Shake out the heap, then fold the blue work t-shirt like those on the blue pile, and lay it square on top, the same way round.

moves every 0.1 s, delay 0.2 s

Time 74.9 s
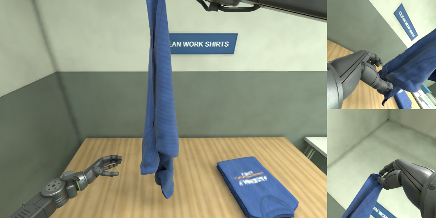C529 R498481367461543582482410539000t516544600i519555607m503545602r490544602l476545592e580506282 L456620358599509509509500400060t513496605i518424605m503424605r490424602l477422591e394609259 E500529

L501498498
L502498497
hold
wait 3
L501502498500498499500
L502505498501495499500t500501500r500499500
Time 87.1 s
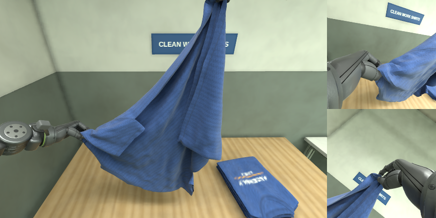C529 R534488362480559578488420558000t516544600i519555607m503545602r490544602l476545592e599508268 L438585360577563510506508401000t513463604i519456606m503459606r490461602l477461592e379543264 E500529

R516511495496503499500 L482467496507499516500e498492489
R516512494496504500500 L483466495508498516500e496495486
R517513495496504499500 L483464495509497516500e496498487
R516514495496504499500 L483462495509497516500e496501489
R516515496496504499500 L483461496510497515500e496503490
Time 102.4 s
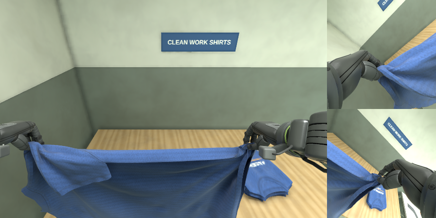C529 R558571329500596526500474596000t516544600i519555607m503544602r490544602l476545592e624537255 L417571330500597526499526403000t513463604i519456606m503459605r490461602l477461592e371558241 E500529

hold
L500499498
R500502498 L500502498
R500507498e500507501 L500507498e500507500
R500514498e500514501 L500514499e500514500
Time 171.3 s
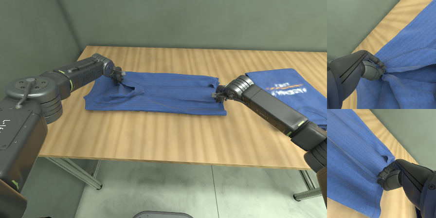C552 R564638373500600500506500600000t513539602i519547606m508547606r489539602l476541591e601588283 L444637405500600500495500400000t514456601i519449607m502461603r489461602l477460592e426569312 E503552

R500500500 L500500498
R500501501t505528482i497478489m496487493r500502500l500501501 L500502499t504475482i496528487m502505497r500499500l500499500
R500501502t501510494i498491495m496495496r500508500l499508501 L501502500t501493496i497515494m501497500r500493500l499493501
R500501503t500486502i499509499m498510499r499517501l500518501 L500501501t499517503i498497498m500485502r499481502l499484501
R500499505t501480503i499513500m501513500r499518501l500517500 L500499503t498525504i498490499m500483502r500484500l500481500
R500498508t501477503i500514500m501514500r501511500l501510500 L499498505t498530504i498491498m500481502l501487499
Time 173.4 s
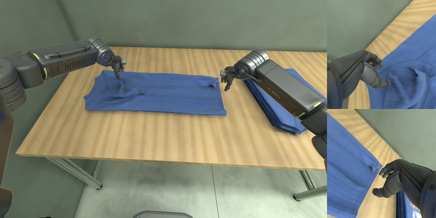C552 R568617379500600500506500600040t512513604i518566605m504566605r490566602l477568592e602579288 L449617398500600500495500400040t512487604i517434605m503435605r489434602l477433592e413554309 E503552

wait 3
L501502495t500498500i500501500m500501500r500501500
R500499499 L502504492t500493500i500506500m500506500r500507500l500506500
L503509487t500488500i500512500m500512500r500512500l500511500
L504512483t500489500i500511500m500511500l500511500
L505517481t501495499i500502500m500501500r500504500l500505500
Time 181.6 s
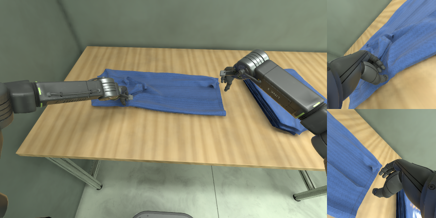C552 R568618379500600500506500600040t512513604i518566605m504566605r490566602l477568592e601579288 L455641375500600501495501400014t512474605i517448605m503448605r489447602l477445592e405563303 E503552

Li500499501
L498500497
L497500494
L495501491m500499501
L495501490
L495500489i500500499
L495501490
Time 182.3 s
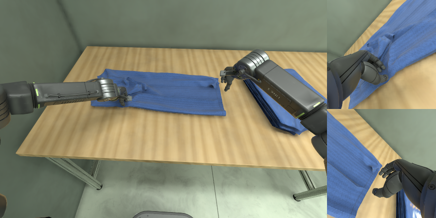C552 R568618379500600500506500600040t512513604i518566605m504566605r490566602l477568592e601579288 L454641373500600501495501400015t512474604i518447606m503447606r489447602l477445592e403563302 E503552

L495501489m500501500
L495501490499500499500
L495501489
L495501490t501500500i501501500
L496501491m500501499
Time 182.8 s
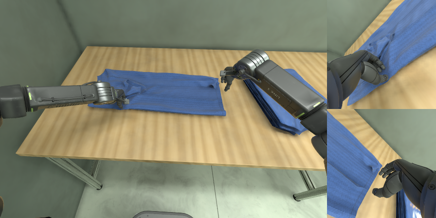C552 R568618379500600500506500600040t512513604i518566605m504566605r490566602l477568592e601579288 L452641369500600501495501400015t512474604i518447605m503447606r489447602l477445592e400563300 E503552

Li500501500
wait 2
Lt499500500
L500499498
R500497499 L500494498
R500495499 L500487499t500501500l500499500
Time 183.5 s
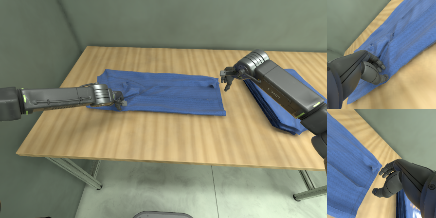C552 R568618379500600500506500600040t512513604i518566605m504566605r490566602l477568592e601579288 L450641367500600500495500400014t513474604i518447605m503447605r489447602l477445592e398563298 E503552

R500492499 L501477499t500501500
R500489498501499500500 L502468500500499501500t500504500i500496500m500496500r500496500l500496500
R500486496502499500500 L507461500500495501500
R501483494503499500500 L512458500500491501500e506481507
R502481491504500500500 L519458500499488500500t500504500i500496500m500495500r500496500l500496500e511481511
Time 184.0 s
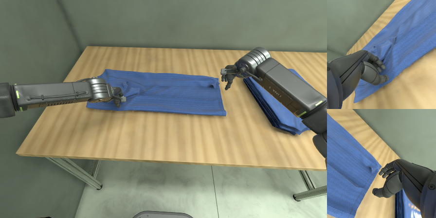C552 R568614379500600500505500600040t512513604i518566605m504566605r490566602l477568592e602578288 L451632367500600500496500400020t512477604i518445605m503445605r489444602l477442592e397558297 E503552

R502481489504500500500r500501500 L524459500499488500500m500497500e517482515
R502481488504500500500 L528464500500488500500t500506500i500494500m500495500r500495500l500495500e520485517
R502481488504500500500t500499500i500501500m500501500r500502500l500501500 L530468500500488500500t500503500i500497500m500498500r500498500l500498500
R502481489505500500500 L534473501500488500500t500506500i500495500m500495500r500495500l500495500
R502482489505500500500t500498500i500502500m500502500l500502500 L537475502500488500500t500503500i500498500m500497500r500497500l500497500e535486522
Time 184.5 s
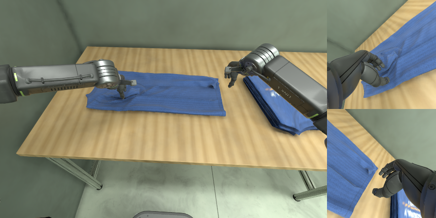C552 R568607375500600506505494600041t512513604i518566605m504566605r490567602l477568592e607576285 L460616367500600500514500401031t512482604i518438605m503439605r489438602l477437592e402552303 E503552

R501483489505500500500r500501500 L538480502500488501500t500505500i500495500m500495500r500495500l500495500e540479522
R502485489504500500500r500501500 L537483502500490500500t500502500i500498500m500497500r500498500l500497500e543472520
R501488491503500500500 L532489501500492500500t500504500i500496500m500496500r500497500l500496500e538474515
R501490493502500499500 L524491501500494500500e533477511
L514495500r500498500
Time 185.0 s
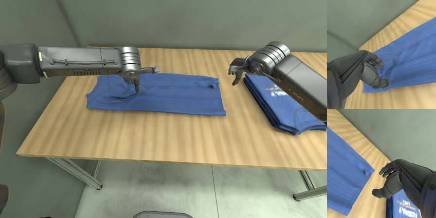C552 R569601371500599513505487599044t512511604i518568605m503568605r490568602l477570592e610575281 L474608368500600499528499404041t512487604i518434605m503434605r489434602l477432592e414545309 E503552

R499496497
hold
hold
hold
hold
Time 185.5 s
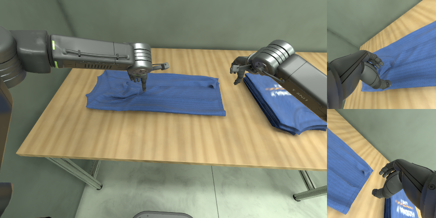C552 R569599370501599514505486599044t512511604i518568605m503568605r490568602l477570592e611574280 L479607369500600499532499405045t512490604i518432605m503432605r489432602l477429592e422539312 E503552

B500498501
B500492505
B499484510
B499475516
B499467521
B499459526
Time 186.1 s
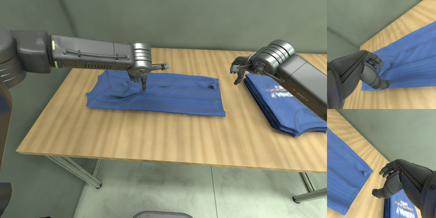C552 R570599370501599514505486599044t512511604i518568605m503568605r490568602l477570592e611574280 L480607369500600499532499405045t512490604i518432605m503432605r489432602l477429592e422539312 E503552

B499453530
B500447533
B500441537
B500437540
B499434542
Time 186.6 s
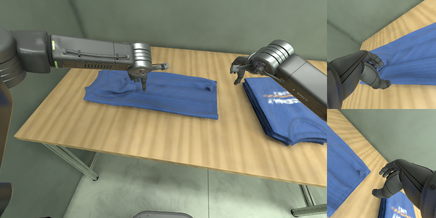C552 R570599370501599514505486599044t512511604i518568605m503568605r490568602l477570592e612574280 L479607369500600499532499405045t512490604i518432605m503432605r489432602l477429592e423540312 E503552

B499431543
B500429545
B500429545
B500430544
B500432543
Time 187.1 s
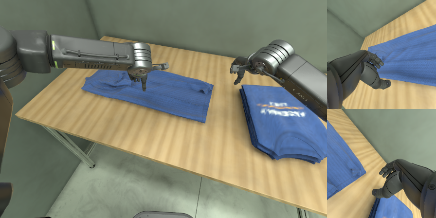C552 R569599371501599514505486599044t512511604i518568605m503568605r490568602l477570592e608574279 L479607369500600499532499405045t512490604i518432605m503432605r489432602l477429592e420540314 E503552

B500435542
B499438539
B499443536
B499449532
B499455528
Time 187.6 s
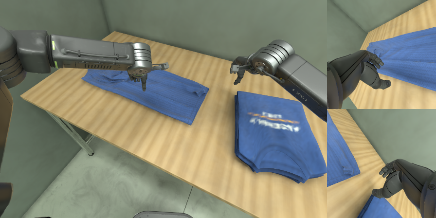C552 R569599370501599514505486599044t512511604i518568605m503568605r490568602l477570592e611574281 L479607369500600499532499405045t512490604i518432605m503432605r489432602l477429592e422540312 E503552

B499462524
B500470519
B500478514
B500486509
hold
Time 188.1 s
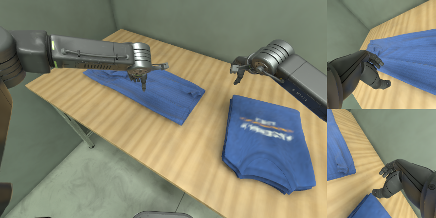C552 R569599370501599514505486599044t512511604i518568605m503568605r490568602l477570592e610574281 L479607369500600499532499405045t512490604i518432605m503432605r489432602l477429592e421540312 E503552

hold
hold
hold
hold
hold
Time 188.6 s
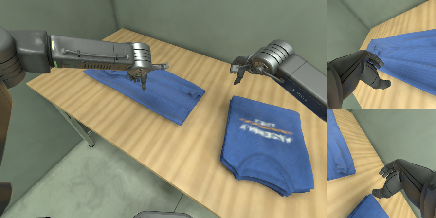C552 R569599370501599514505486599044t512511604i518568605m503568605r490568602l477570592e611574280 L479607369500600499532499405045t512490604i518432605m503432605r489432602l477429592e422539312 E503552

hold
hold
hold
E493500
E477500
E463500
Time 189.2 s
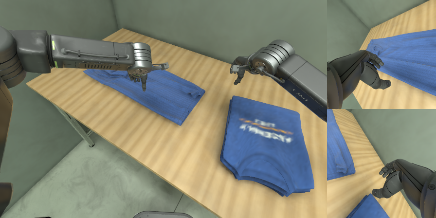C552 R569599370501599514505486599044t512511604i518568605m503568605r490568602l477570592e611574280 L479607369500600499532499405045t512490604i518432605m503432605r489432602l477429592e422540312 E503552

E464500
hold
hold
hold
hold
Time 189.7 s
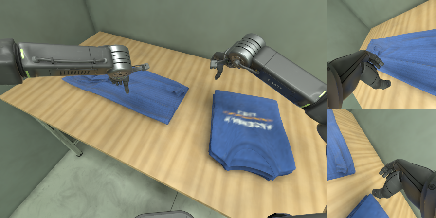C552 R549599379499599514491486599044t512511604i518568605m503568605r490568602l477570592e603574296 L460607364500600499545499411045t512490604i518432605m503432605r489432602l477429592e412540300 E495552

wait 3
R499499499
R495500498499500503500
R489502496497500507500
R481505493494499512500e497500503
R473506491491499517500e496499504
R465506488488499523500e495499505
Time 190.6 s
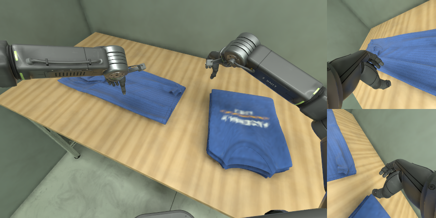C552 R547600379496599513491487599044t512511604i518568605m503568605r490568602l477570592e603574296 L459607364500600499546499411045t512490604i518432605m503432605r489432602l477429592e411540299 E494552

R457504485485500529500e494500505
R451501483482502534500e493501506
R446496481477504539500e492500507
R443489480473506543500e491500508
R442480481468509547500e490500508
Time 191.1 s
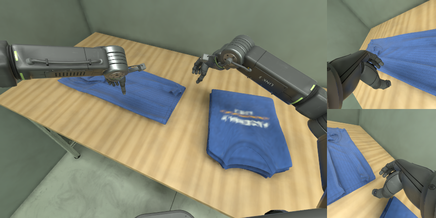C552 R531602374464593496492502600044t512511604i518568605m503568605r490568602l477570592e601574298 L459607364500600499546499411045t512490604i518432605m503432605r489432602l477429592e411540299 E494552

R444472485463512551500e489501508
R449465491458516553500e488501509
R455458499453519554500e488501509
R464454510448521554500e487499510
R474454522443524555500e486500510
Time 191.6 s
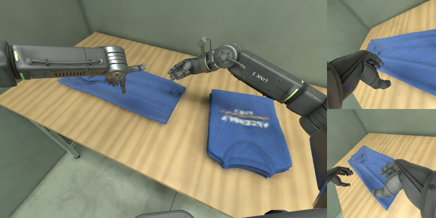C552 R506593366414542472491542590044t512511604i518568605m503568605r490568602l477570592e597574301 L459607364500600499546499411045t512490604i518432605m503432605r489432602l477429592e411540299 E494552

R484458534439526555500e484500511
R495467545435528553500e484500510
R505481553432529552500e483499511
R513497558430531550500e483498511
R520514559429532548500e483497511
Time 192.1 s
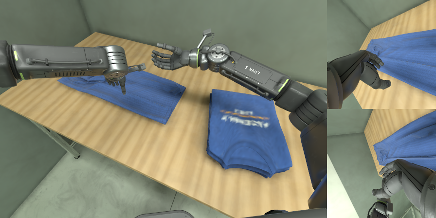C552 R495572377411456507463582543044t512511604i518568605m503568605r490568602l477570592e592573305 L459607364500600499546499411045t512490604i518432605m503432605r489432602l477429592e411539299 E494552

R523531554428533545500
R525545546428533542500
R526555535429534540500
R529558525431535538500e485492509
R531556514434537535500e486491509
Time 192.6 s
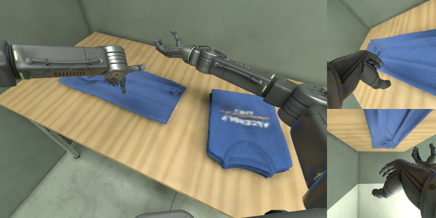C552 R506580405474470592414551492044t512511604i518568605m503568605r490568602l477570592e584571310 L459607364500600499546499411045t512490604i518432605m503432605r489432602l477429592e411539299 E494552

R532552504437536532500e488490508
R531542495440536530500e490486508
R530530488444534528500e493484507
R526518483449532525500e494484506
R520508479454529523500e495485505
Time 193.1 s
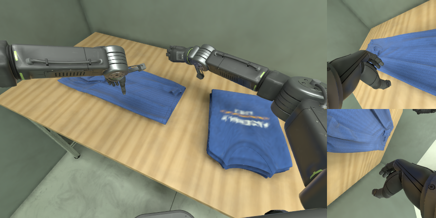C552 R520605409517556581402504517044t512511604i518568605m503568605r490568602l477570592e581567313 L459607364500600499546499411045t512490604i518432605m503432605r489432602l477429592e411539299 E494552

R513501477458525521500e495488503
R507496476463520519500e495488504
R502493477469516517500e496491503
R500491480475512514500e497492502
R499491484480509511500e496493502
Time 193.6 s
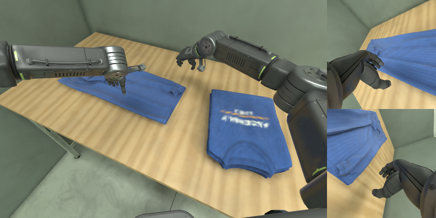C552 R527610399512596525415497553044t512511604i518568605m503568605r490568602l477570592e580562314 L459607364500600499546499411045t512490604i518432605m503432605r489432602l477429592e411540299 E494552

R498492488486506508500
R498494493491504505500
R499497495
hold
hold
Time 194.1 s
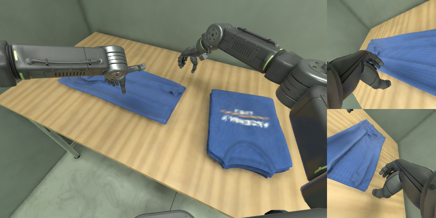C552 R526607394501600501422500562044t512511604i518568605m503568605r490568602l477570592e580559314 L459607364500600499546499411045t512490604i518432605m503432605r489432602l477429592e411539299 E494552

hold
L506499497500499500500
R499500499501499500500 L512500496501498499500e511496505
R499501499 L521501493501496499500e521492509
R499502499501498500500 L528502492501494499500e528486510
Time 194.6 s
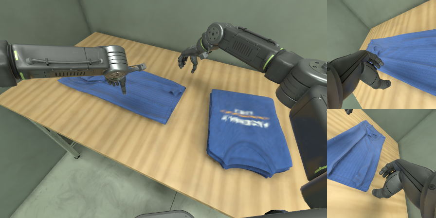C552 R526607393500600500422500563044t512511604i518568605m503568605r490568602l477570592e580559314 L461607364500600499546499411045t512490604i518432605m503432605r489432602l477429592e413539300 E494552

R499504499501498499500 L534505490501493499500e537484512
R498507499501497499500 L537506490501493499500e543484512
R498509499 L537509489501492498500e541491511
R497511499501497499500 L536511489501492498500
R497513499 L534513490502492498500
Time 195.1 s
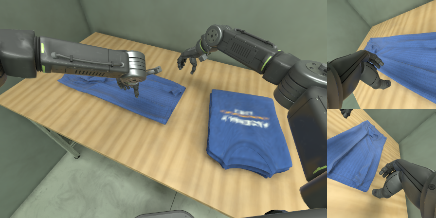C552 R526609393501600501420500561044t512511604i518568605m503568605r490568602l477570592e579560314 L473609361502600501553500415045t512490604i518432605m503432605r489432602l477429592e423534303 E494552

R496515499501497499500 L532515491502492498500
R496517499 L531516491502492498500e534512508
R496517500501497499500 L529517492501492498500e534510506
R496518499 L528518492501492499500
R496519500501498499500 L526519493501491499500
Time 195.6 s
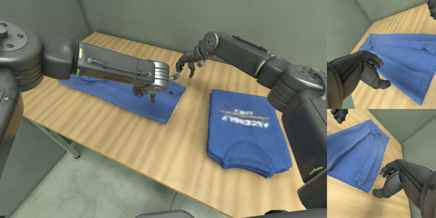C552 R524615394502600502418500558044t512511604i518568605m503568605r490568602l477570592e577563315 L487615357504600503563500422045t512490604i518432605m503432605r489432602l477429592e437536307 E494552

R495522500 L524522493502491499500e526526504
R494525500 L522525494502491499500e522532503
R494528500 L518528494501492499500e522532502
R494527500 L516528495501492499500e522528500
R496524500 L512524496501494499500e520521500
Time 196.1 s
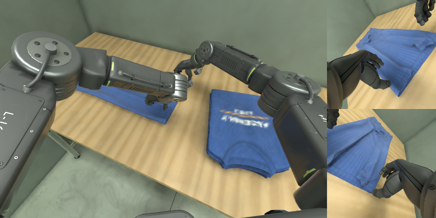C552 R522626394502600503417500556044t512511604i518568605m503568605r490568602l477570592e572569315 L498625355505600506573500432045t512490604i518432605m503432605r489432602l477429592e451547309 E494552

R496518500 L509518497501495499500
L505511498
R498504498
R499500498
hold
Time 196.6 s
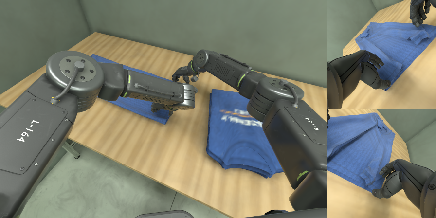C552 R521633395502600503417500556044t512511604i518568605m503568605r490568602l477570592e568573315 L502633354505600507578500437045t512490604i518432605m503432605r489432602l477429592e457553309 E494552

hold
hold
hold
R498498498 L498499499
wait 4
R501500497 L500501498
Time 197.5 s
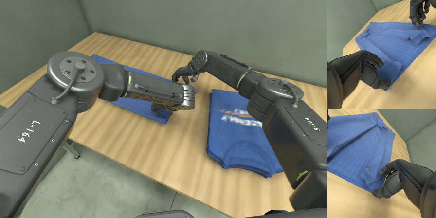C552 R521633395502600503417500556044t512511604i518568605m503568605r490568602l477570592e568573315 L502633354505600507578500437045t512490604i518432605m503432605r489432602l477429592e457553309 E494552

R502502496500500501500 L502503498500501500500
R503504496 L503505498500502500500
R502505496 L504505498500503500500e500509499
R502505496 L503505498500503500500
R501505496499500500500 L502505498501503500500
R501506496 L502507498501503499500
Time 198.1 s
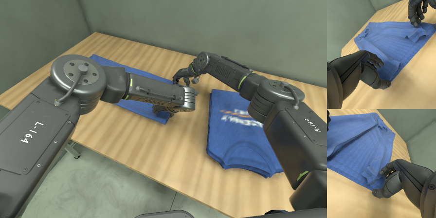C552 R522635394501600503417500556044t512511604i518568605m503568605r490568602l477570592e568574315 L503635354505600506576500435045t512490604i518432605m503432605r489432602l477429592e457555309 E494552

R501506496 L502506498
R501506497 L502506498500502500500e498510499
R501506497 L501506498
R500506498 L500507498500501500500
R500506498 L499507499
